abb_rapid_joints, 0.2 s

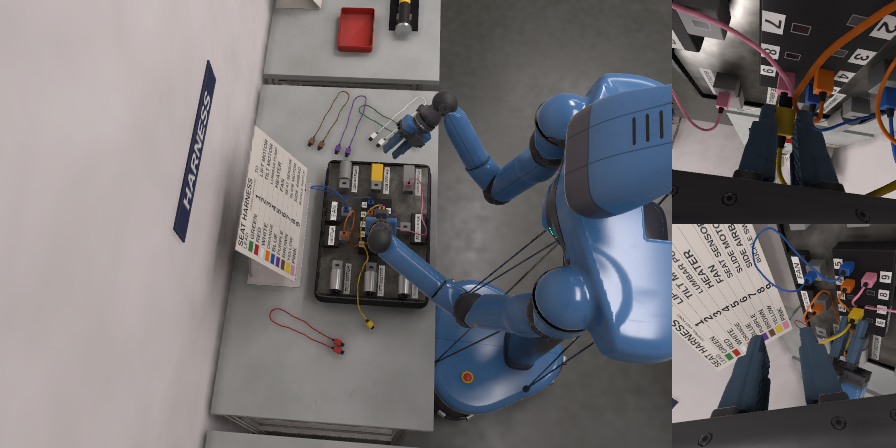R joints 37 7 129 45 -107 -106, 481 -332 351, 63 38 -68, -76 8 -65, 28. L joints -32 19 81 37 -74 -57, 492 -191 187, 4 -70 -71, 100 6 0, 17. Torso joints 845. Base. Camera 444 633 1986, 10 -39 -91, -99 -14 -4
T_ROB_R: MoveAbsJ [37.4,6.8,128.7,45.3,-107.5,-105.8], vmax, fine, tool0;
T_ROB_R: g_MoveTo 28.3;
T_ROB_L: MoveAbsJ [-31.9,19.3,80.6,36.8,-73.8,-56.7], vmax, fine, tool0;
T_ROB_L: g_MoveTo 16.8;
Set_torso [844.6];
Set_base [0.0,0.0,0.0];

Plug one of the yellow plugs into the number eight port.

T_ROB_R: MoveAbsJ [37.3,6.9,128.7,45.3,-107.4,-105.8], vmax, fine, tool0;
T_ROB_L: MoveAbsJ [-31.2,19.0,76.7,39.1,-70.8,-61.9], vmax, fine, tool0;
T_ROB_L: g_MoveTo 0.0;
Set_base [-0.1,0.0,0.0];
